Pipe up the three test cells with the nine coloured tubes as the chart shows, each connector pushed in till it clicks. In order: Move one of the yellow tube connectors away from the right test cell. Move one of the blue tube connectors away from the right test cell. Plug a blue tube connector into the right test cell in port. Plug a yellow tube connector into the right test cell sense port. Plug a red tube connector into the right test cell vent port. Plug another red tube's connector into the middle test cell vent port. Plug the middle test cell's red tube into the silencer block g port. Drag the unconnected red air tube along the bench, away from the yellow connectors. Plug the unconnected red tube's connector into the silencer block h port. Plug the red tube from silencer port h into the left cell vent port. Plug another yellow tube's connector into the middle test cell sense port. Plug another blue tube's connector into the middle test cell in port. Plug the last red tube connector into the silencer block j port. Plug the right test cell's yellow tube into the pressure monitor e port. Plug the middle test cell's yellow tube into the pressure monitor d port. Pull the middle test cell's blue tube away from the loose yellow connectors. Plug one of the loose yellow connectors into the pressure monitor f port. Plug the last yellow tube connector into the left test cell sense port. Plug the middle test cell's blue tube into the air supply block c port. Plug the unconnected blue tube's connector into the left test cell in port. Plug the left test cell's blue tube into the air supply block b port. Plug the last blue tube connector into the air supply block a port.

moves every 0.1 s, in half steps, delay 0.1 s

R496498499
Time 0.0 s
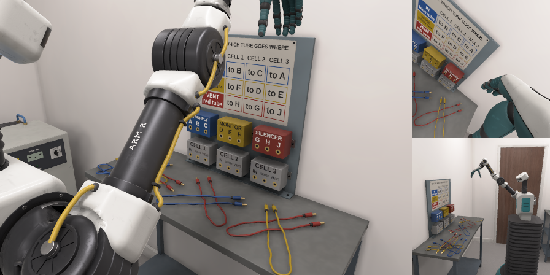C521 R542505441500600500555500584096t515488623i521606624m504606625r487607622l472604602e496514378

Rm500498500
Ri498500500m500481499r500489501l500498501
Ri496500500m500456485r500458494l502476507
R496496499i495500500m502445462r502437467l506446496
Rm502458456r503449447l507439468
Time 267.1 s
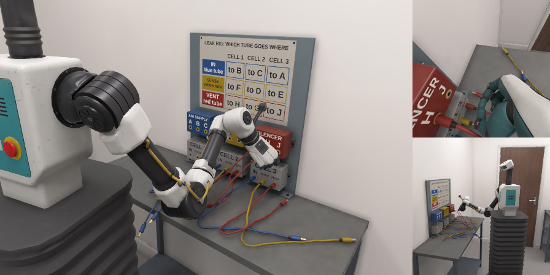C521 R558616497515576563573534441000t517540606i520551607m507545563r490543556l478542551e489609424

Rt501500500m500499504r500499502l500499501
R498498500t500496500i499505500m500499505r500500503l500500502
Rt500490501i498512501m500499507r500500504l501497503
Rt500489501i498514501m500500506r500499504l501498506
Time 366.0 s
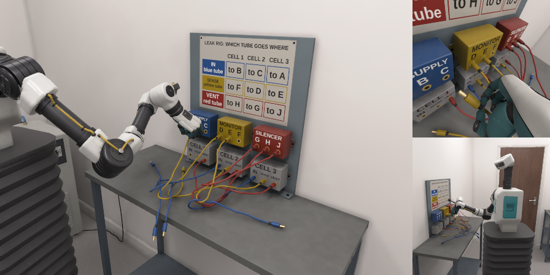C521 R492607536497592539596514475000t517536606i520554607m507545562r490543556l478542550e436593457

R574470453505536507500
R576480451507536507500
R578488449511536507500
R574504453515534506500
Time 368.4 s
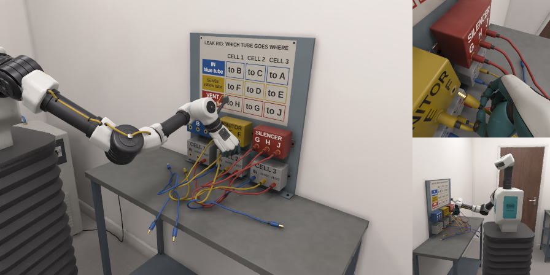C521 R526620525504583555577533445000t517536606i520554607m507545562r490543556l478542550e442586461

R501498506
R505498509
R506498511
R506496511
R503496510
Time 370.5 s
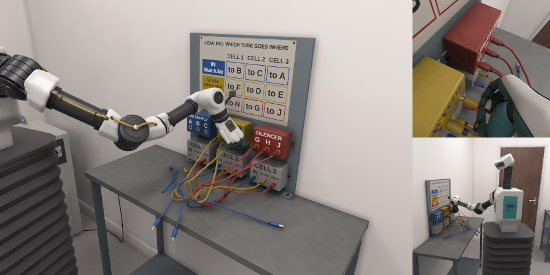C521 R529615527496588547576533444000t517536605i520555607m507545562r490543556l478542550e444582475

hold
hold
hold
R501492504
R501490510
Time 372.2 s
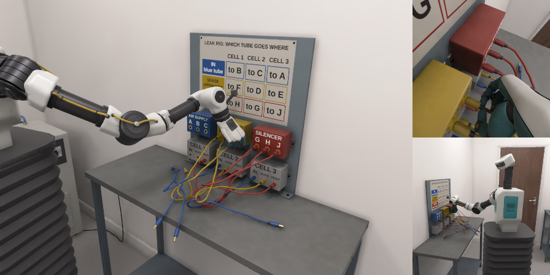C521 R531615529496589546575533443000t515537605i519555608m507545562r490543556l478542550e444580481

hold
R501494510t504507497i501492495m500500501r500500501l500500501
R499498504t503501499i500499498m500499505r500498503l501498502
Rt503494501i499507500m500499506r500499505l501497505
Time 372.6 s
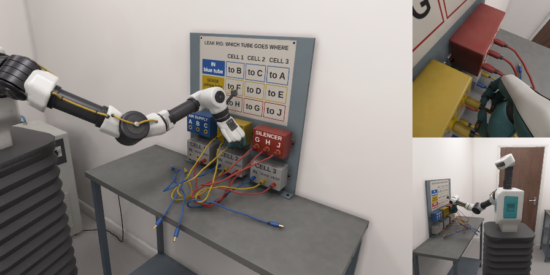C521 R531615529497588547575533443000t515537605i519556607m507545564r490542557l478542551e444580480

Rt502492502i498509500m500498508r500498505l501498508
Rt501492503i498509501m500499507r500499504
Rt500496501i499506500m500500506r500500502l500500504
Rt500499500i500502500r500500502
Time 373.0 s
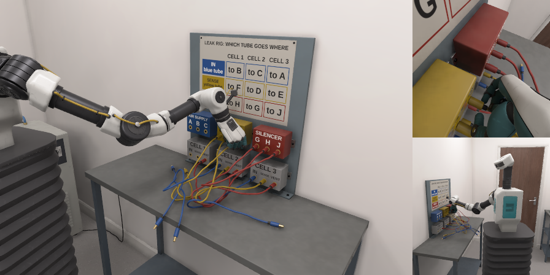C521 R531615530496588547576533444011t517528607i517566608m507543573r490541563l479539559e444580480

Ri500499500r500500502
Rm499501501r500500502
Rr500500502
hold
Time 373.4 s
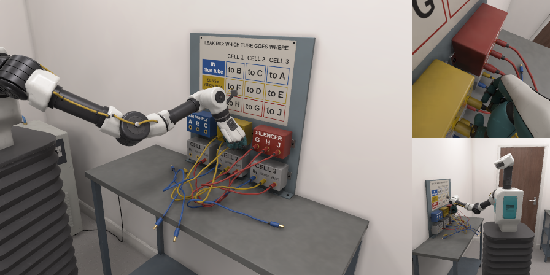C521 R531615530496588547576533444011t517529607i517565608m506544574r490541565l478539559e444580480

R495496497
hold
hold
hold
R493466491500498498500
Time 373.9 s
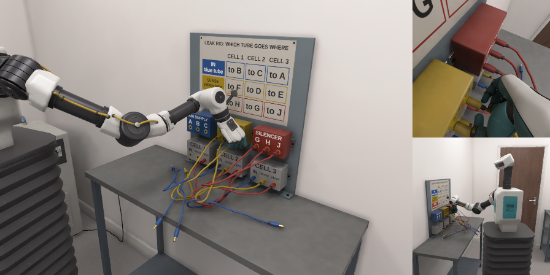C521 R531615529496588547576533444011t517529607i517565608m506544574r490541566l479539559e444581480

R486440484498496498500
R466434485495494497500
R442448492491490495500
R423458499489486493500
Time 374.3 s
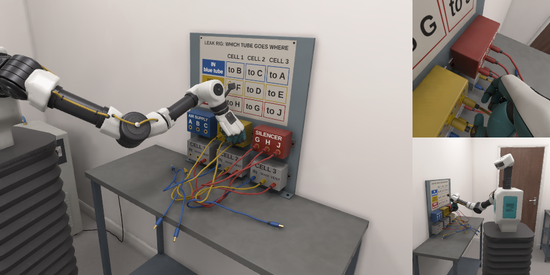C521 R527605527497590545578530445011t517529607i517565608m506544575r490541566l479539559e445581472

R412466504489484493500
R401482516491480491500
R399502528493478491500
R405522541497478492500
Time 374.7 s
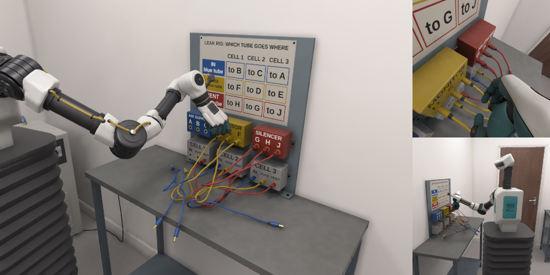C521 R506601530498593537587520455011t517529607i517565608m506544575r490541566l479539559e442587464

R414538552501478492500
R423552555503478490500
R429562552503478490500
R438572545503478490500
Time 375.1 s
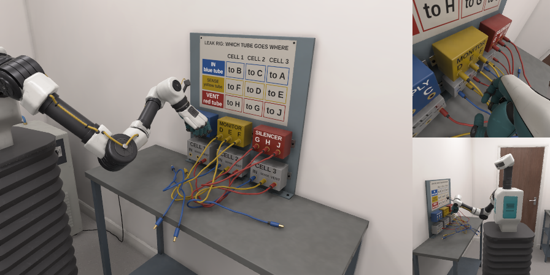C521 R492609539499593537593514467011t517529607i517565608m506544575r490541566l479539559e430600467

R446580536504476487500
R461594524504476487500
R477598511504476487500
R491600505502478488500
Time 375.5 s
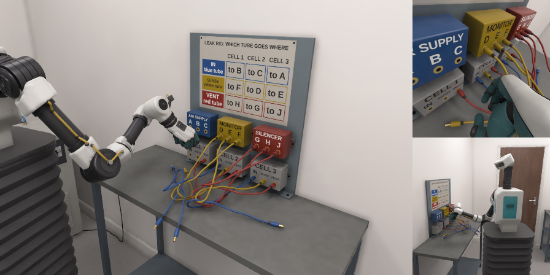C521 R483627545500592539598507483011t517529607i517565608m506544575r490541566l479539559e417610465

R498592500503482490500
R500578500503486494500
R500560502503492495500
R500534502
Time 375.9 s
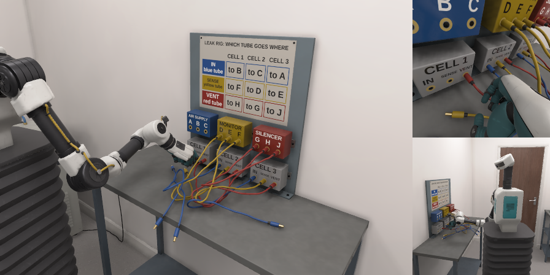C521 R483646546501591541600501496011t517529607i517565608m506544575r490541566l479539559e411613461

R498510500
hold
hold
hold
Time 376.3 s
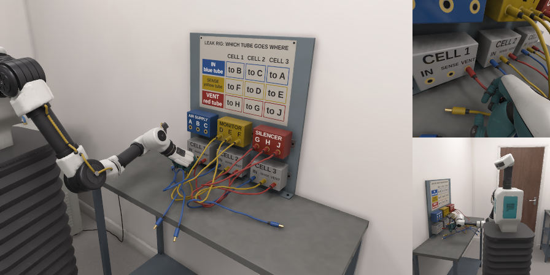C521 R483649546501591541600500496011t517529607i517565608m506544575r490541566l479539559e410613461

hold
hold
R500496502
R501496504
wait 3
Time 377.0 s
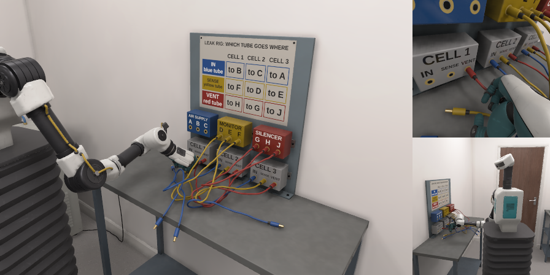C521 R483649546501591541600500496011t517529607i517565608m506544575r490541566l479539559e410613462

R488516514500498500500
R482534529500496500500
R493540535500496500500
R510536531500496498500
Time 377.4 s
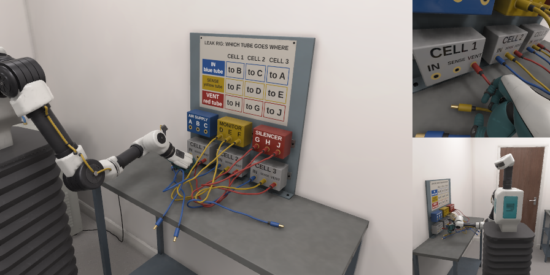C521 R481654551501591541600500498011t517529607i517565608m506544575r490541566l479539559e407614467

R515534518
R507530509
R501522504
hold
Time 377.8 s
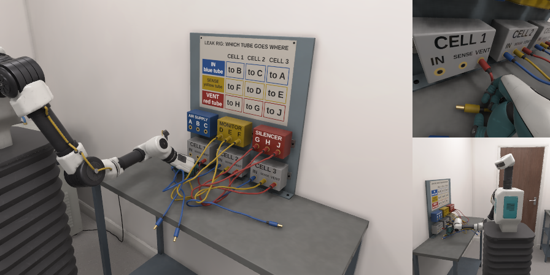C521 R483659553502591542600498498011t517529607i517566608m506544575r490541566l479539559e407614470

hold
hold
R500504502486500502500
R498500502476502499500
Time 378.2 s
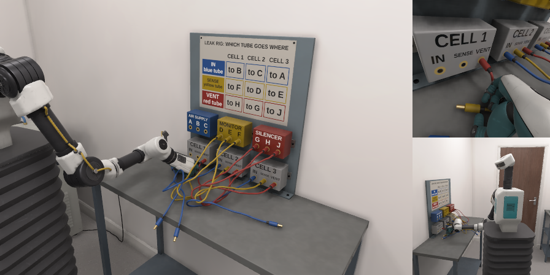C521 R483659553504592539600497498011t517529607i517566608m506544575r490541566l479539559e406614471

R499502504471502498500i500498500
R499506504473502498500
R499506506480500499500
R497508505486500500500i500498499
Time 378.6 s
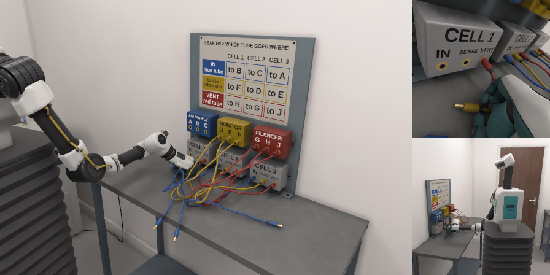C521 R484660552508597523600493496011t517529607i517566608m506544575r490541566l479539559e405614478

hold
R499506504
hold
hold
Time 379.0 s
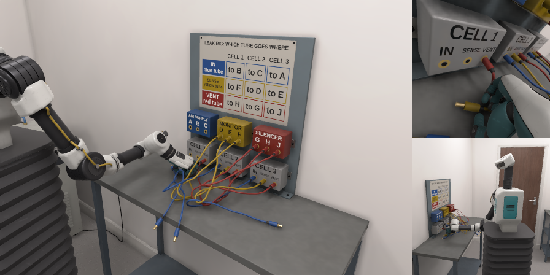C521 R484660552509597521600492496011t517529607i517565608m506544575r490541566l479539559e405614479

hold
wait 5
Rt500505500i501494500
Ri501495500
hold
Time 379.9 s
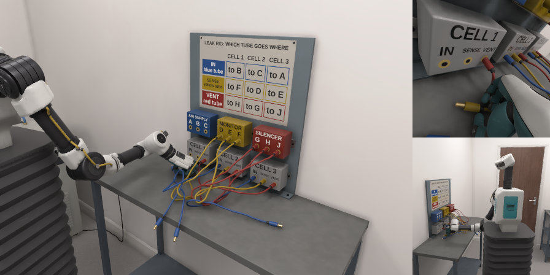C521 R484660552509597521600492496008t517531607i518564608m506544575r490541566l479539559e405614480

Ri501495500
Rt500501500i501495500
Rt500501500i501494500
Rt500502500i501494499
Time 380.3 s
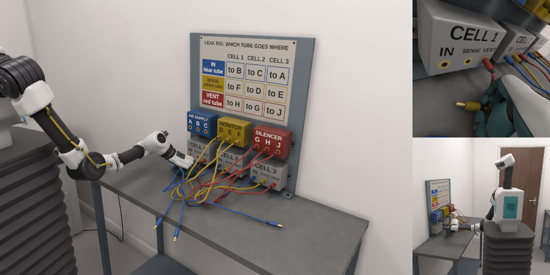C521 R484660552509597521600492496004t517534607i518562609m506544575r490541566l479539559e405613480

Rt500503500i501493499
Ri501493499
Rt500500499i501497498
Rt501504497i502493496m500500498r500500499l500500498
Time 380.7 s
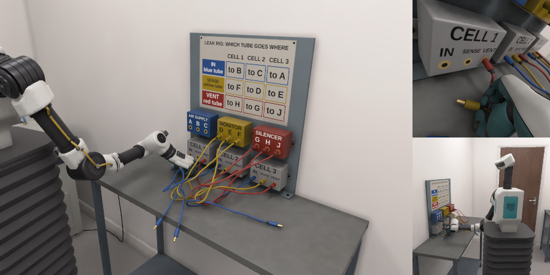C521 R484660552509597521600492496000t517536607i518558609m506544575r490541566l479539559e405613480

Rt501508495i502490494m500500497r500500497l501500497
Rt501509495i502489494
Ri502491495m500500497r500500497l501501497
Rm500500497r500500497
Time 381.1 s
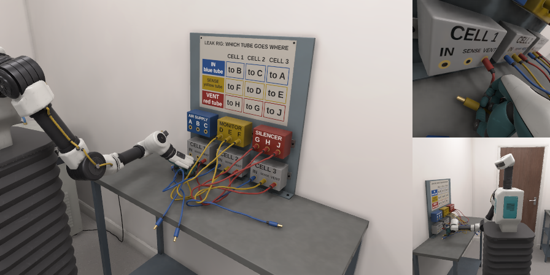C521 R484660552509597521600492496000t518537605i519556607m506544572r490541563l479539557e405613480

Rm500500497l500500498
Ri501491496m500500497r500500497l500500498
Rm500500497l500500498
R495498505
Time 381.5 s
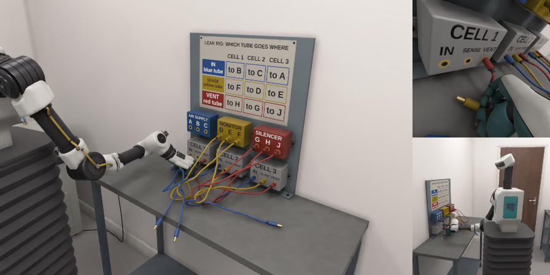C521 R484660552509597521600492496000t518538605i519556607m506544568r490541560l479540554e405613480

R493492505i502490495m501500497r500501498l500501498
R487492506
R477494511t501508496m500500497r499501498
R476498513
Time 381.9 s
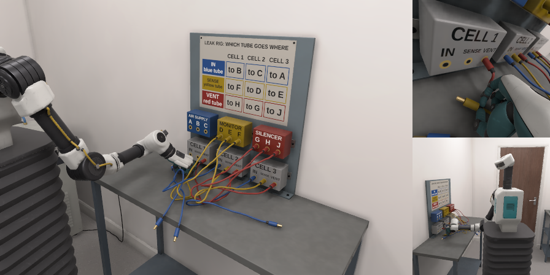C521 R482659552508598520600493496000t518537606i521555608m507544565r490541557l478541552e403614480

R481502509
R490502503m500501499r500501499l500501499
hold
hold
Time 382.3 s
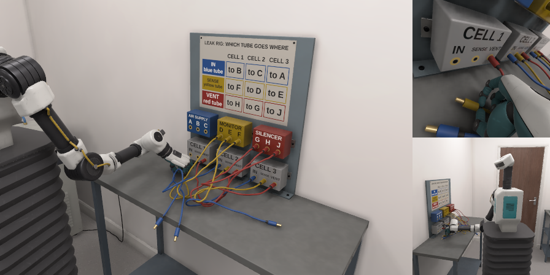C521 R479660554507598520600493497000t518537606i522555608m506545563r490542556l478542551e402614481

hold
hold
R496496499
hold
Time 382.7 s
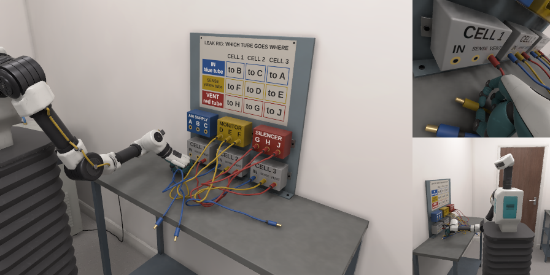C521 R479660554507598520600493497000t518537606i522555608m506545562r490542556l478542551e402614481

hold
hold
R498498498r500501500
R498500498t500505497i498494496m500499503r500499502l500499501
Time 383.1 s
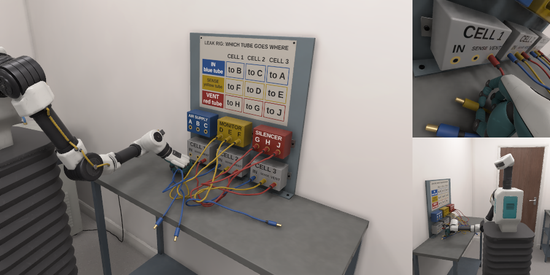C521 R479660554507598520600493497000t518537606i522555608m506545562r490542556l478542551e402614480

R498502498t500498501i498502499m500499506r500499504l501499503
R498504498t500493502i497508500m500498509r500498508l501498508
Rt500493502i498509500m500499508r500499505l501498505
Rt500493502i498508501m500500506
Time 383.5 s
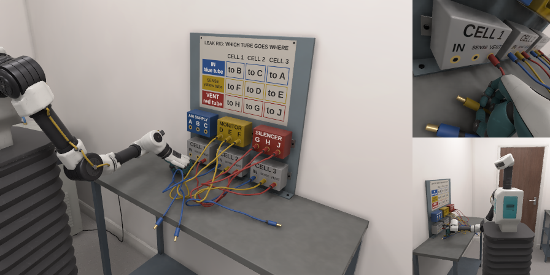C521 R479660554507598520600493497002t518534606i519560607m506543570r490541562l479540556e402614480

Rt500494501i499503500r500500502l500500502
Ri499500500l500500502
Rt499495501i500499500r500500502
Rr500500502l500500501
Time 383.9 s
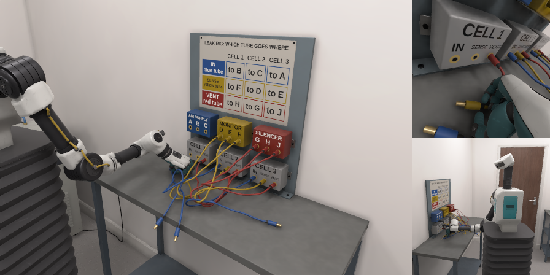C521 R479660554507598520600493497008t518530606i517565608m506543574r490541565l479539559e402614480

R496500501
Rt499497501
Rt499498500
R496500501504496501500
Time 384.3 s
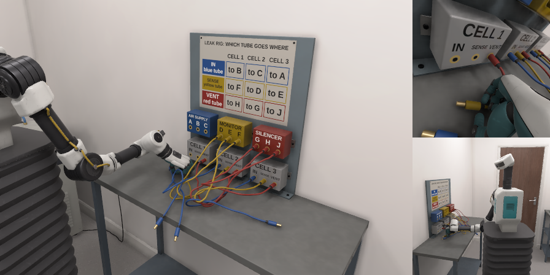C521 R479660554507598520600493497010t517529606i518564608m506543574r490540566l478539559e402614480

R496500501509488505500
R498500500513484508500t500499501
R498500500516482510500
R498498500513486508500t500500501
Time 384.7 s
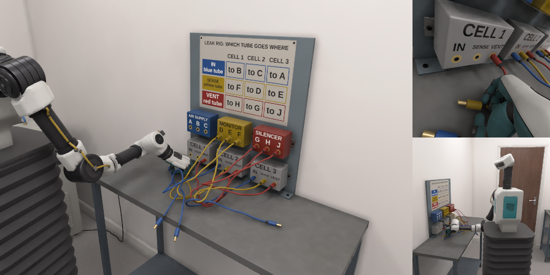C521 R479661554501596527600498504010t517529605i518564608m506543574r490540566l478539559e404615475

Rt500499501i500499499
Rt501503499i501495498m500500499r500500498l501500499
Rt500506498i501492497m500500497r500500497l501500497
R498498500t500507498r500500497
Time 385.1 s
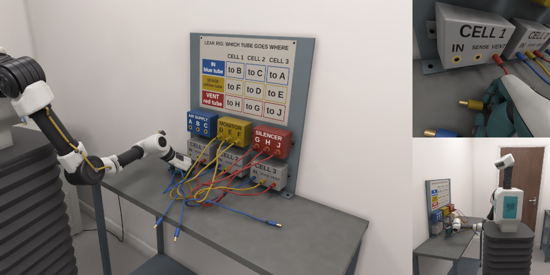C521 R478661554497595531600500509007t518530605i518561607m506543573r490540565l479539559e405614473

Rt500499502i499504502m500500502r500500501l500500501
Rt500497502i499506503m500500502
Rt500496502i499507502m500500502
Rt500499501i500499501r500500501l500500501
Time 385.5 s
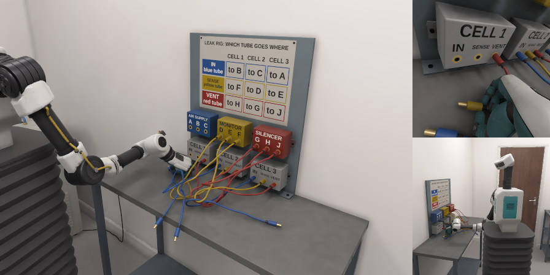C521 R479660554497595531600500509006t518532606i518563608m506543574r490540565l479539559e405614473

Rt500504500i501495500
hold
Rt500504500i501495500
Rt500499499i500499499
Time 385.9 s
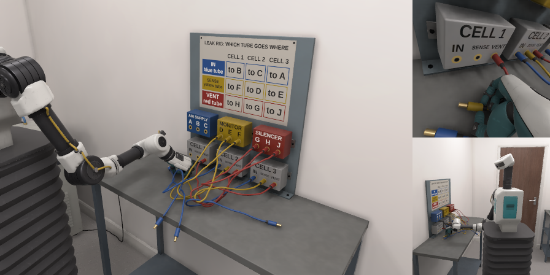C521 R479660554497595531600500509003t518533606i519560608m506543574r490540566l479539559e405614473

Rt500503498i500495497m500500499r500500498l500500499
Rt500507496i501492495m500500497r500500497l501500497
Rt501509496i502491496
Rt500507497i501494497m500500497r500500497l501501497
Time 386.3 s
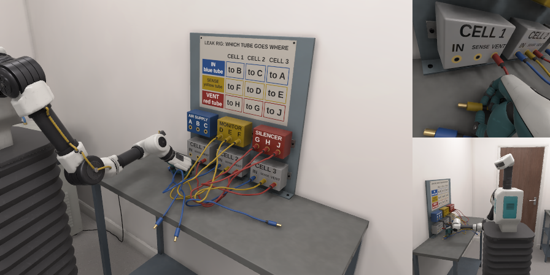C521 R479661554497595531600500509001t518534605i519558607m507543572r490540564l479539558e405614473

Rt500504499i500496499m500500497r500500497l501500498
Rt500503499i500497499m500500497l500500498
Rm500500497r500500497l500500498
Rt500504499i501496499m500500497l500500498
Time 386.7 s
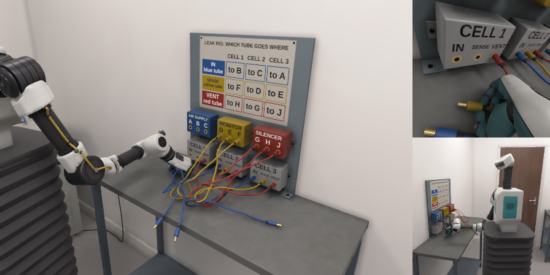C521 R479661554497595531600500509001t518534606i518558607m507543568r490540560l479540554e405614473

Rm500500497r500501497l500501498
R498496500
R498494500t501505498i501494498m500501498l500501499
R498490500t500504498i500495498r499501499l500501499
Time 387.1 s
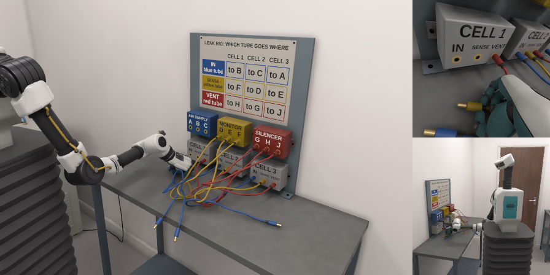C521 R479660554497595531600500509001t518534606i519558608m507543565r490541558l479540552e405614473

R498482500m500501499
R498480500t500505498r499501499
R498486500r500501499
hold
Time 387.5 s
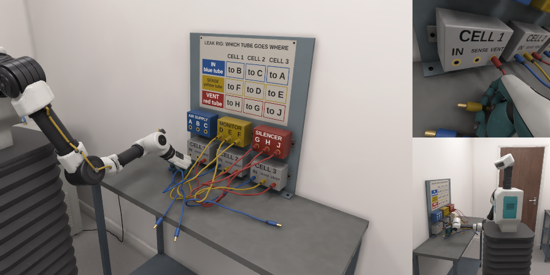C521 R478658554497595531600500509002t517534606i518558608m507544564r490542557l478541552e406614473

hold
hold
R498506500
R496516501
R496516501
